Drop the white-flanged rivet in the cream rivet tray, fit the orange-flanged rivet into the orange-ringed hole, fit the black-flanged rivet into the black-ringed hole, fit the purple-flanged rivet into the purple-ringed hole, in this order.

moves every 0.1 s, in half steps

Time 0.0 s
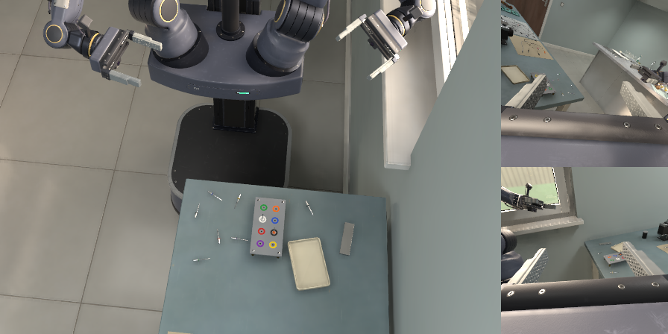C559 R446774483594507468468500405110e409718557 L567772490426507433436459565110e569724579

hold
hold
R502504496502500502500
R505514488504500504500
R509522478508502506500
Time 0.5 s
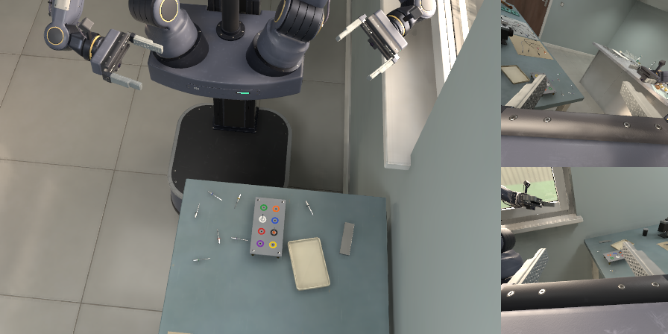C559 R447776481594510468468501405110e408718556 L568772490426507433436459565110e569724579

R514530471510502509500 L500498502
R518538465513504511500
R520548457515504513500
R525554451515506517500
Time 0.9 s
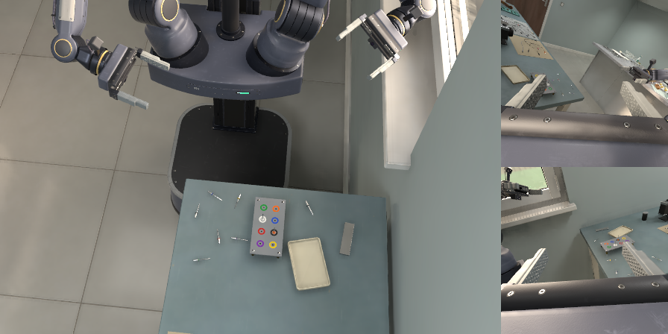C559 R451785473592520467465508407110e405719550 L568772490426507433436459565110e569724579

R531560446515508519500
R537564442517508521500
R539566440517510521500e483520445
R543570436515512523500e483524439
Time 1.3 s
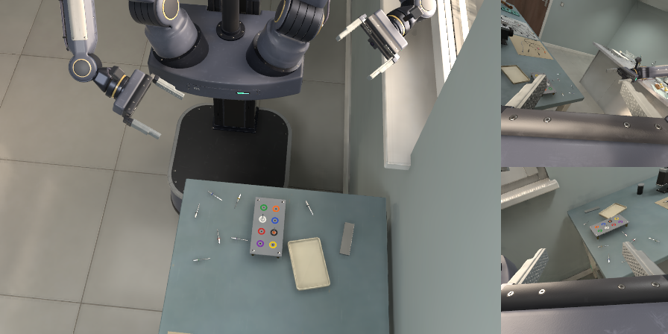C559 R459799460586538465458513410110e402723539 L568772490426507433436459565110e569724579

R548568434513514523500e489524435
R554566433511516523500e498526430
R557562437509520523500e504528430
R563558437507522520500e508532426
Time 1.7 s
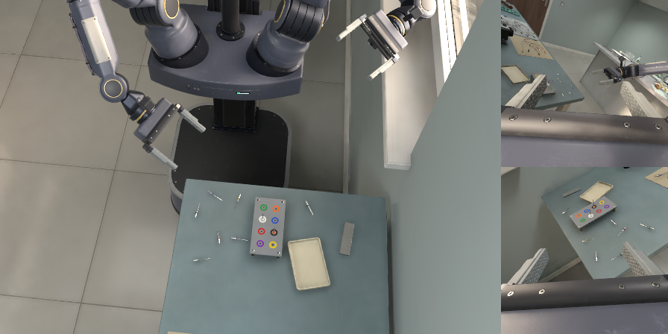C559 R469812448576552461447513416110e401729524 L568772490426507433436459565110e569724579

R565550441505522518500e514534425
R565544445501524516500e520534427
R569538450499526516500e526538427
R568532456499526514500e530540431
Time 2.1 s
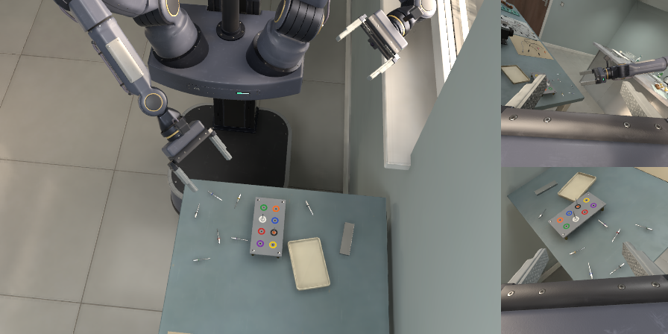C559 R486823435560562449431507428110e405736508 L568772490426507433436459565110e569724579

R566522461497526510500e534542434
R564516471496528506500e537540440
R561510477494528504500e539542444
R559508483494528504500e543542448
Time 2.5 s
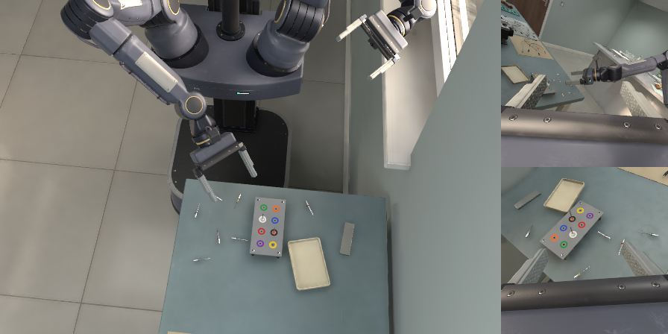C559 R499826428546563437418501442110e413745495 L568772490426507433436459565110e569724579

R551506489496526502500e543540454
R546504496496524500500e542536460
R540500500494524500500e542534466
R532500504494520500500e538532472
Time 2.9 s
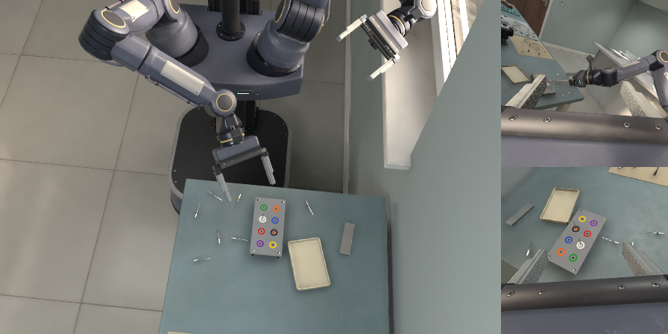C559 R509827427533561428409500458110e422753486 L568772490426507433436459565110e569724579

R528500505496518498500e533528476
R522498507498516498500e529526480
R516500507498514498500e525520485
R512500507498510500500e521512491
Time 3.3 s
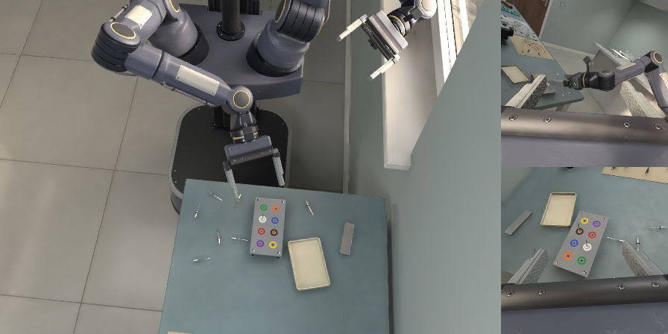C559 R513828428526559424405500468110e428758482 L568772490426507433436459565110e569724579

R508498504498506500500e514508495
R504498504e506506496
hold
hold
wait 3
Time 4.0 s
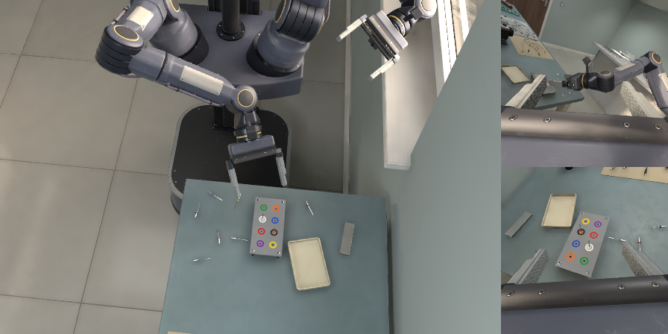C559 R515828428524559423405500470110e430759481 L568772490426507433436459565110e569724579

R496496504
R496496506
hold
hold
hold
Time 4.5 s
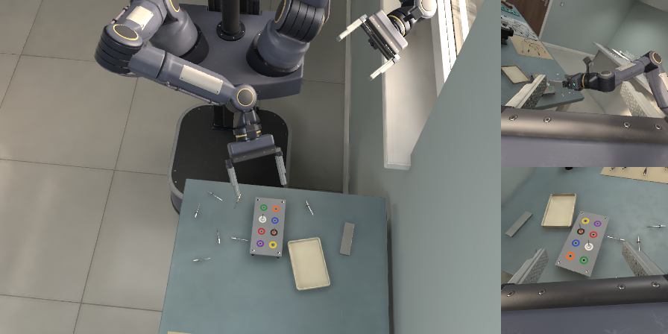C559 R514827429524559423405500470110e430759482 L568772490426507433436459565110e569724579

R498504496498500500494
R496508492
R497510490
R498510492
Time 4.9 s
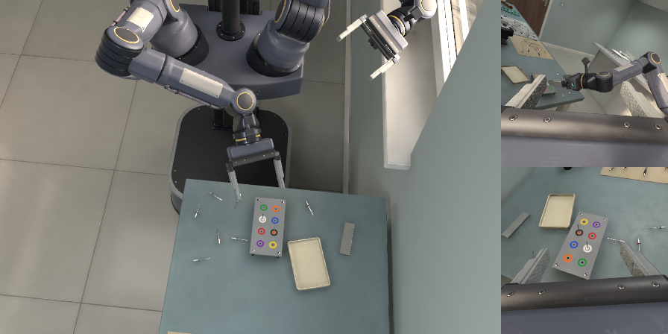C559 R514829427524558423405499470104e430760481 L568772490426507433436459565110e569724579

R498512492500500498494
R499510490
R499512488500502500494
R501514486
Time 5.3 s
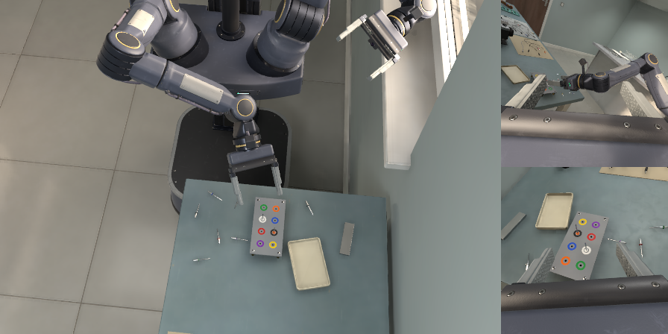C559 R514832424524559423404500471092e431762480 L568772490426507433436459565110e569724579

R501520484500500500494
R501526478
R505530474500500500494
R507532474
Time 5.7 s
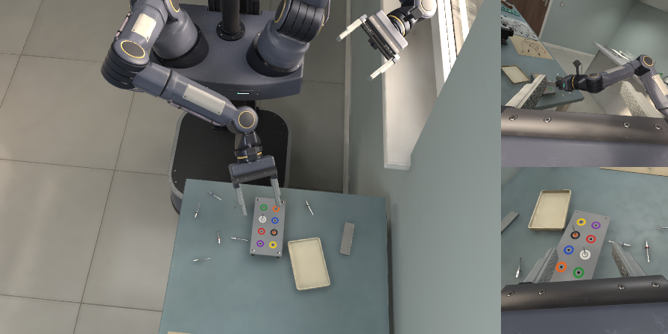C559 R515838419524559423404500471080e433767478 L568772490426507433436459565110e569724579

R505526478498500500494
R503520484
R502510492500500498494
hold
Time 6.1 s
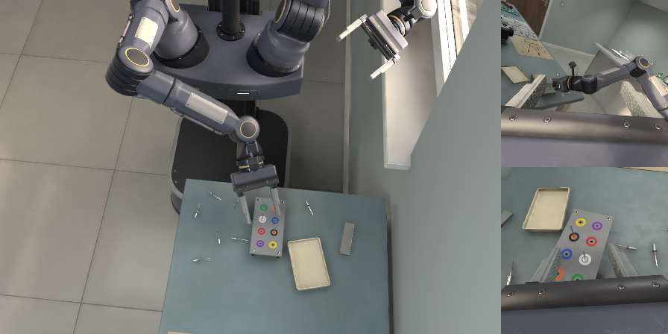C559 R516842415524559423404500471068e435771476 L568772490426507433436459565110e569724579

R498498502500500500494
hold
R498498502500500500494
hold
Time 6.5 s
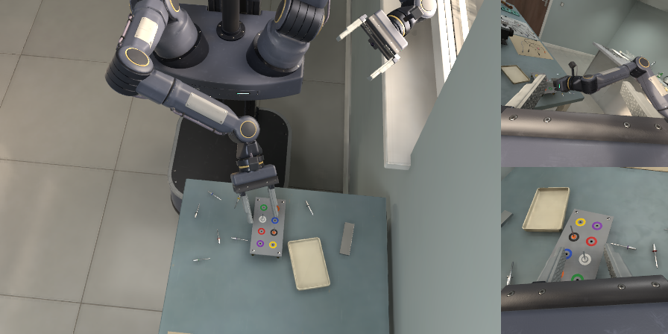C559 R516842415524559423404500471056e435771476 L568772490426507433436459565110e569724579

R498498502500500500494
hold
R500498502498500500494
hold
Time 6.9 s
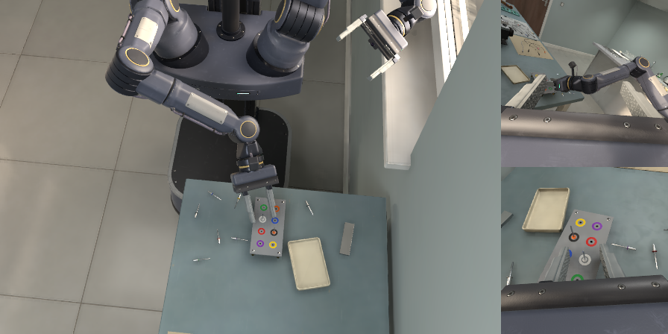C559 R516842415524558422404500471044e435771476 L568772490426507433436459565110e569724579

R498498504500500500494
hold
R498498502500500500494
hold
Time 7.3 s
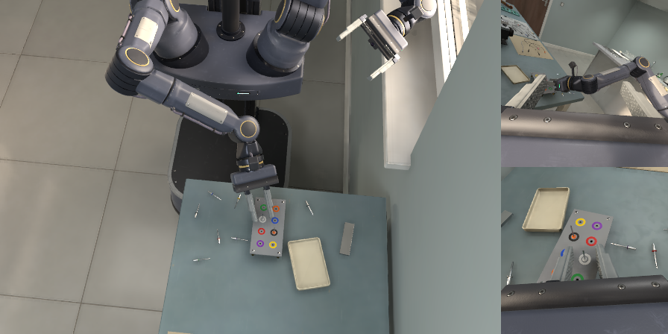C559 R516842416524558422404500471032e435771476 L568772490426507433436459565110e569724579

R500498502500500500494
hold
R498498502500500500494
hold
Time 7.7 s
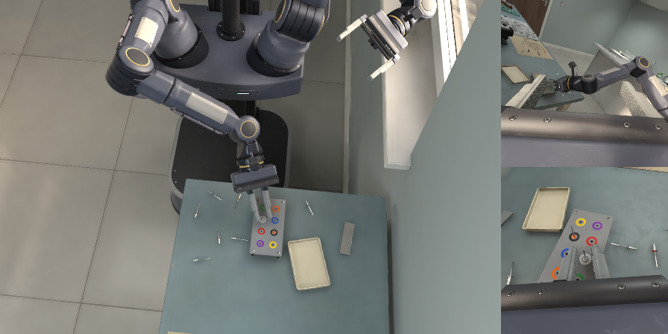C559 R516842416524559423404500471020e435771476 L568772490426507433436459565110e569724579

R498498502500500500494
hold
R498498502500500498495
hold
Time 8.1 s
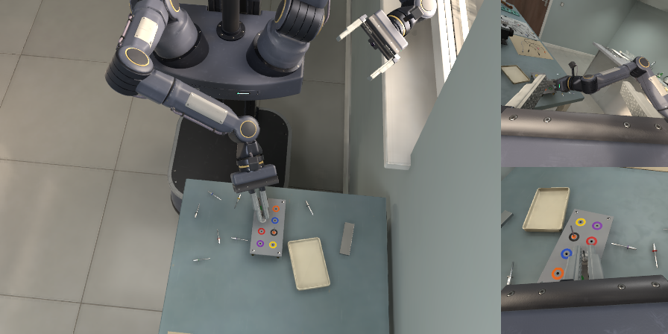C559 R516842416524559423404500471008e434771476 L568772490426507433436459565110e569724579

R498498502500500500497
hold
R498498502498500500497
hold
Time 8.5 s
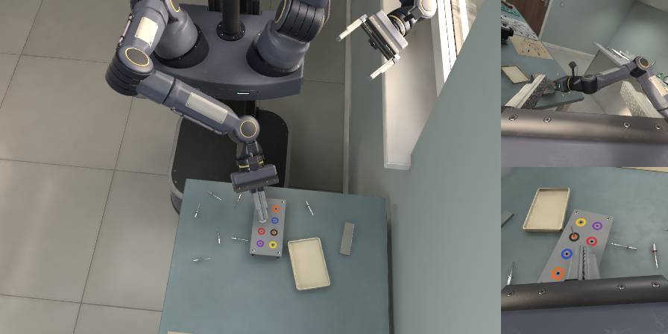C559 R516842416524558422404500470001e434771476 L568772490426507433436459565110e569724579

R498498502500500500500
hold
hold
R498484502
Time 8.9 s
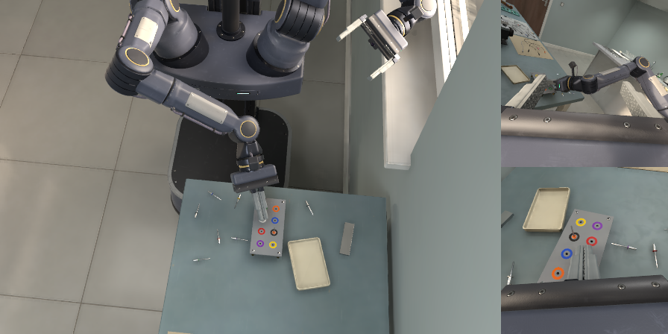C559 R516842416524559423404500470001e434771476 L568772490426507433436459565110e569724579

R498468500
R502456498500498500500
R508454492
R529452476504492502500
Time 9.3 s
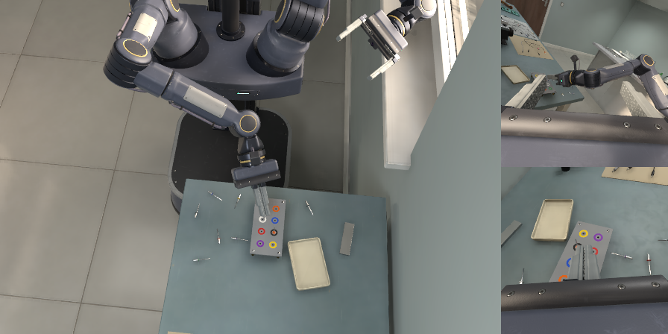C559 R518833414525559423405500469001e434766478 L568772490426507433436459565110e569724579

R548454459510486505500
R563462445512484507500
R569476442512482507500
R569498440512482505500
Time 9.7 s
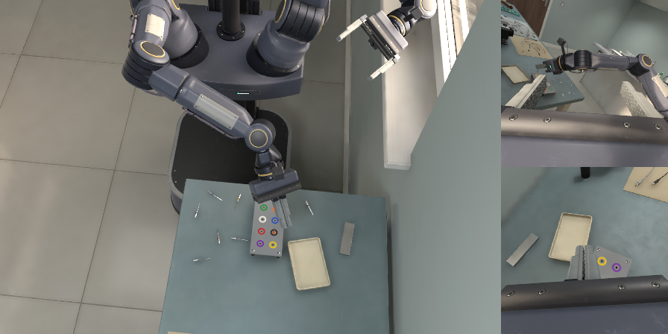C559 R532827402531567432409499458001e444767477 L568772490426507433436459565110e569724579

R567514440512482505500
R559528447512484505500
R553538455510486505500
R538544466506488504500
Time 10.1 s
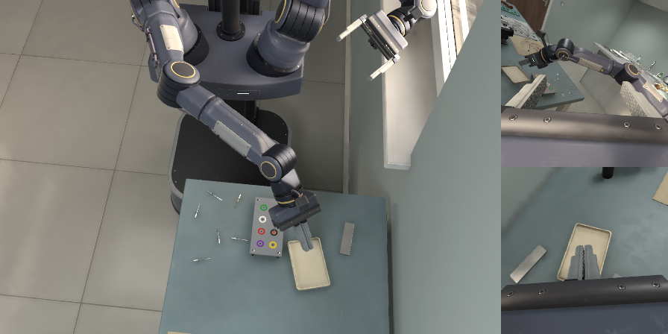C559 R544834391535573442415500448001e462783477 L568772490426507433436459565110e569724579

R521546481504492502500
R506534492
R500518498
hold
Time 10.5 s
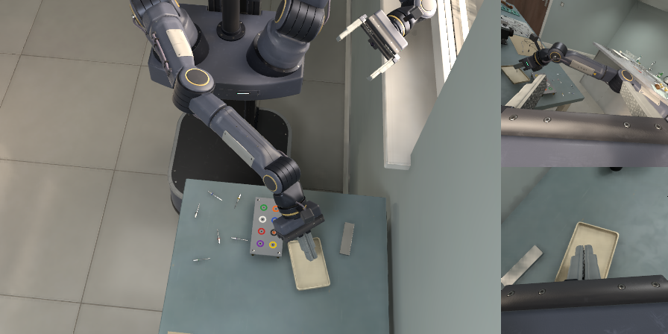C559 R546840389536574444416500446001e470791478 L568772490426507433436459565110e569724579

hold
hold
R498506502
R498512504
R498518504
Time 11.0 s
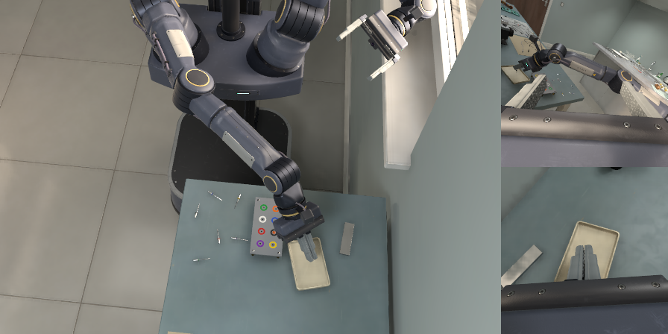C559 R546841389536574444416500446001e470792478 L568772490426507433436459565110e569724579

R498516504498500500519
hold
R498502502500500500500
hold
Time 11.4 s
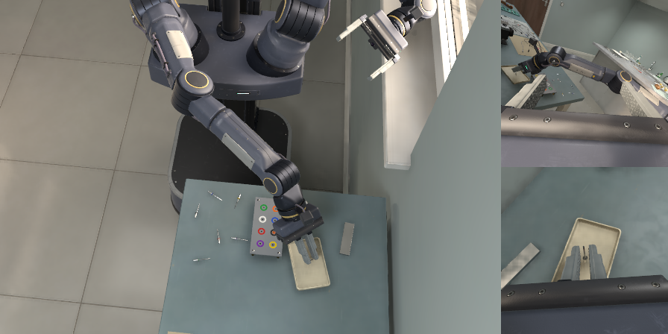C559 R546844389536574443416500446019e470793478 L568772490426507433436459565110e569724579

hold
hold
hold
hold
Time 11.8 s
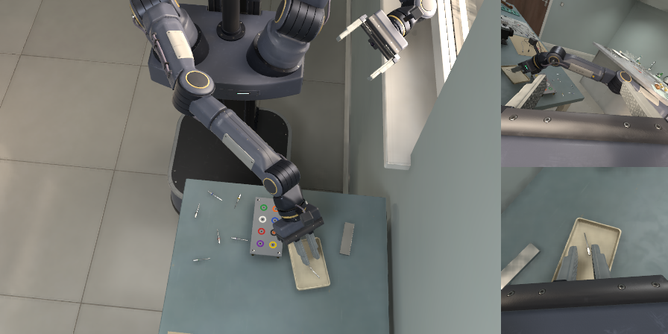C559 R546844389536574443416500446020e470793478 L568772490426507433436459565110e569724579

hold
hold
hold
hold
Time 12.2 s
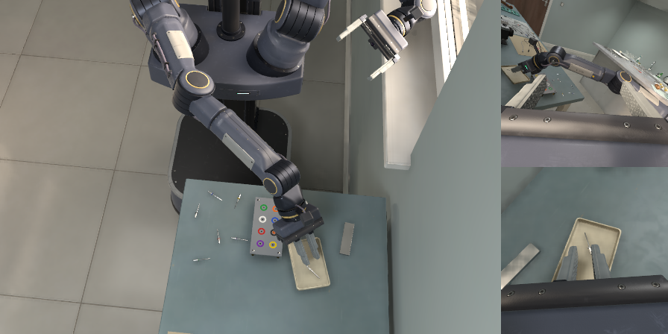C559 R546844389536574443416500446020e470793478 L568772490426507433436459565110e569724579

R498476504
R496456506498500500496
R483456517496502498500
R466472530494502496500
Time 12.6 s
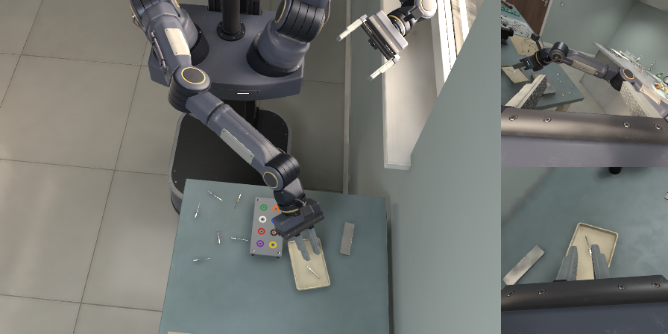C559 R545837390536573442415499447020e466788477 L568772490426507433436459565110e569724579

R456482538492502494500
R447488549490502493500e406446491
R439492561488504493500
R430492568486504491500
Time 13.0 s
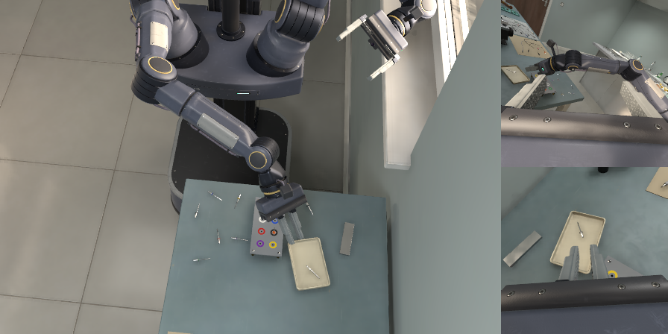C559 R534835400538566436414499449016e446775475 L568772490426507433436459565110e569724579

R428492570486504491500
R437494561488502491500e423476510
R451496545490502493500
R473496527
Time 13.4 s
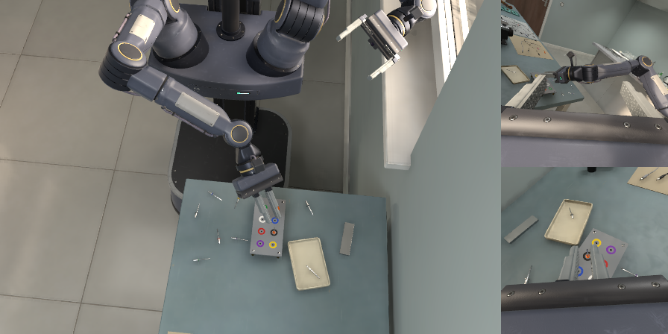C559 R521834412541558429413500450016e430769477 L568772490426507433436459565110e569724579

hold
hold
hold
R504512492
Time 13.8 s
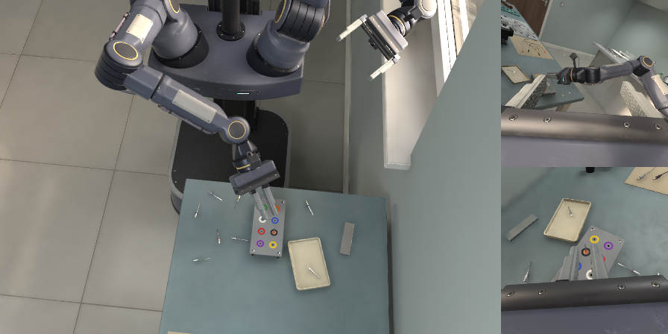C559 R520833413540558429413500451016e428768478 L568772490426507433436459565110e569724579

R509524482
R511532479
R511528479498500500500
R509524482
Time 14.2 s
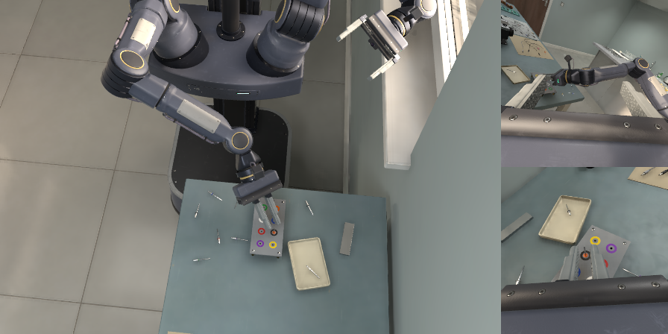C559 R523839409540558429413500451016e432774475 L568772490426507433436459565110e569724579

R507518486
R502508494
hold
hold
R498498502500500500494
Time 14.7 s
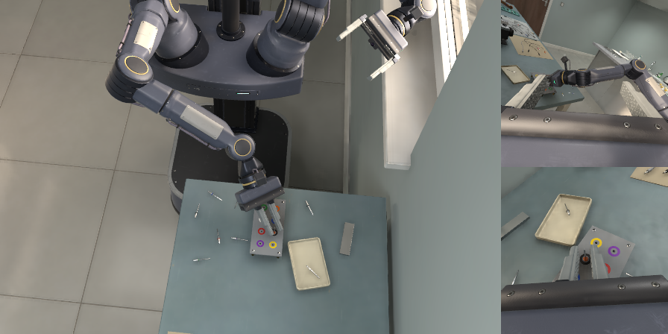C559 R524842407540557429413500450016e434776475 L568772490426507433436459565110e569724579

hold
hold
R498498502500500498497
hold
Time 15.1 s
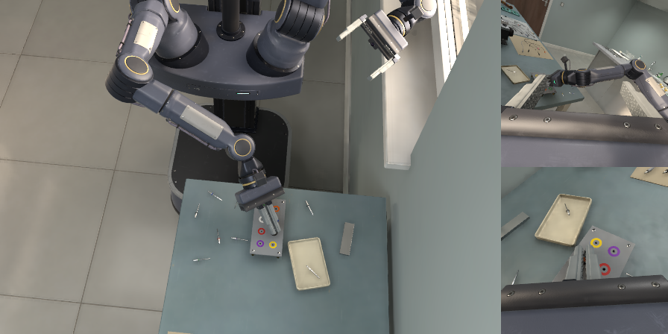C559 R524842407541557429413500450003e434776475 L568772490426507433436459565110e569724579

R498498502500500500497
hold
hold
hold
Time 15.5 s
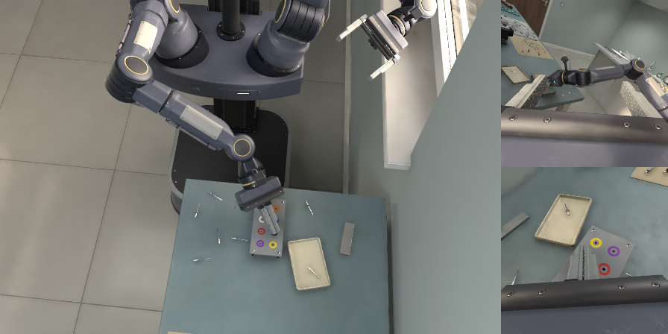C559 R524842407541557429413500450001e434776475 L568772490426507433436459565110e569724579

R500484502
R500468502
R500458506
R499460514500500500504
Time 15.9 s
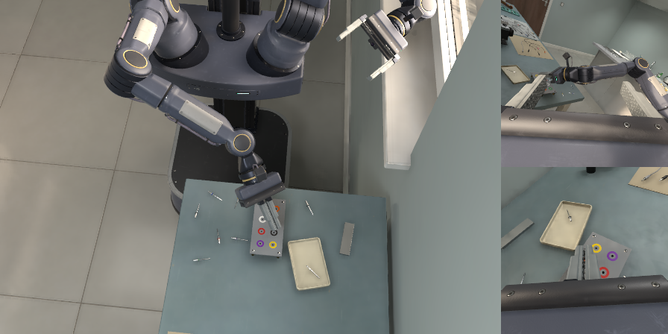C559 R524836407541557429413500450002e433773476 L568772490426507433436459565110e569724579

R502470542500496500500
R506484572500492500500
R506498578500492500500
R503508564500494500490
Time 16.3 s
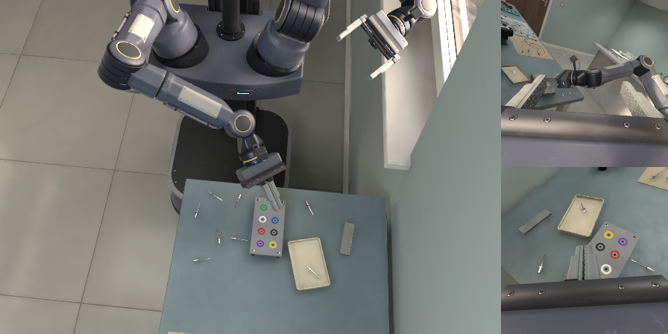C559 R525834420544557431416500446001e430768477 L568772490426507433436459565110e569724579

R502518538
R501522516
R500516504
R498506502
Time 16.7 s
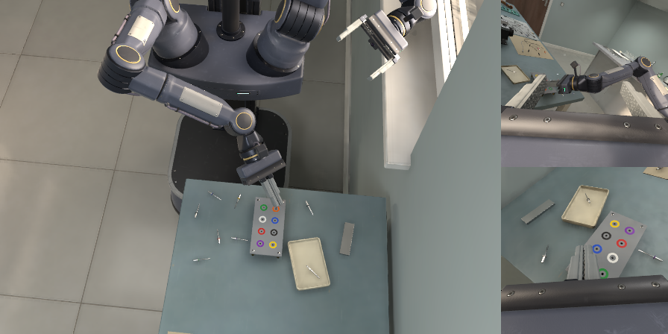C559 R526838423544557431416500446001e430770477 L568772490426507433436459565110e569724579

hold
hold
hold
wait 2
R498502502
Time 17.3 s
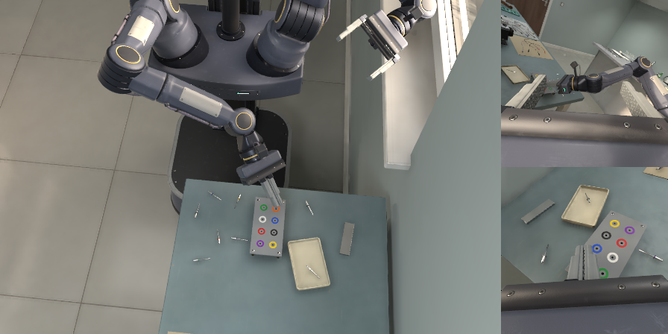C559 R526838424544557431416500446001e430770477 L568772490426507433436459565110e569724579

R498506502
R498510502
R498508502
R498504502
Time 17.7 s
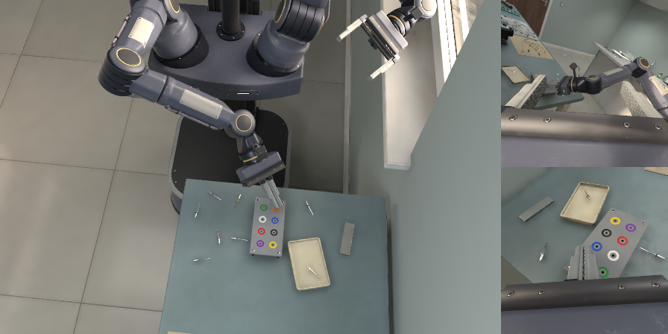C559 R526840424544557431416500446001e430772476 L568772490426507433436459565110e569724579

hold
hold
R498504502
R498508502
R498512502
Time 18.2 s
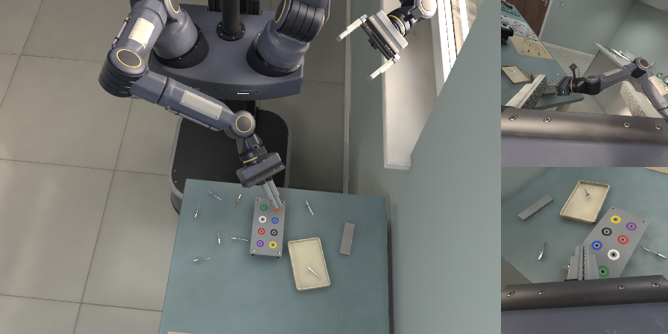C559 R526841424544557431416500446001e430773476 L568772490426507433436459565110e569724579

R498510502
hold
R498502502500500500513
hold
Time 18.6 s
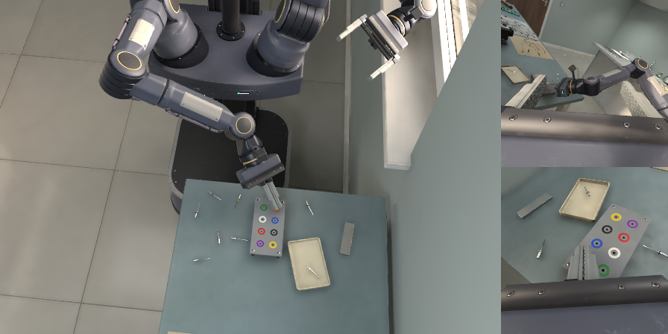C559 R526842424544557431416500446001e430774476 L568772490426507433436459565110e569724579

hold
R498498502
hold
hold
hold
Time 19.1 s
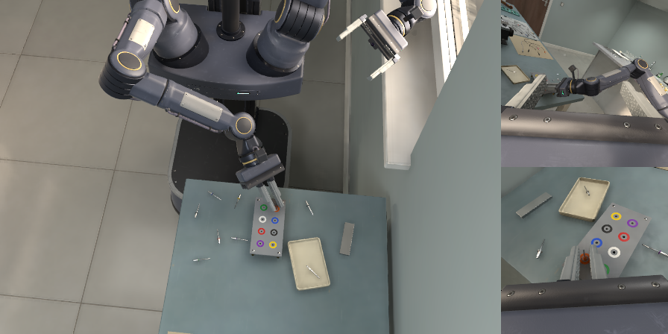C559 R525843424544558431416500446013e430774476 L568772490426507433436459565110e569724579

R500476502
R498454502500498502500
R486446503497488514500
R472454504494478530500
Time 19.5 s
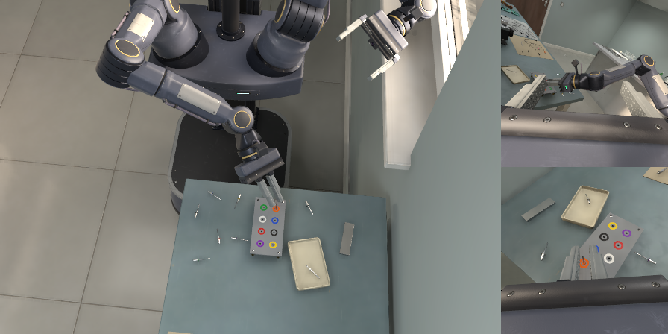C559 R524834424544560433419493441013e430767478 L568772490426507433436459565110e569724579

R462464504492470542500e500420536
R458476504491464548500e504430536
R454484502491462552500e506440534
R454486504491462552500e504452530
